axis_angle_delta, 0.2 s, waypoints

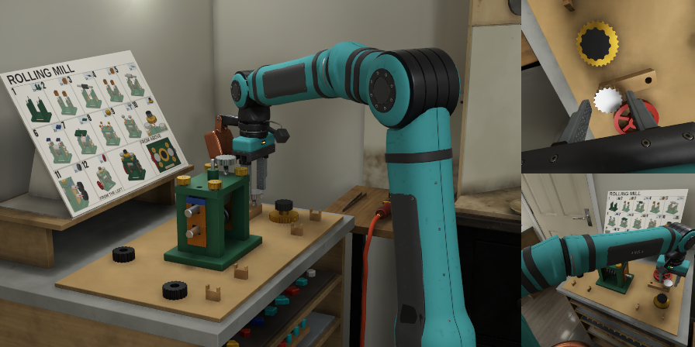R 541 -438 71, 0 0 -100, 19 98 0, 52. Camera -54 1172 576, 33 -91 -27, -94 -34 0

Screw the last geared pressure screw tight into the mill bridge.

position: 0.0 0.0 -1.1; rotation: -0.41 -0.29 -0.87 0.6
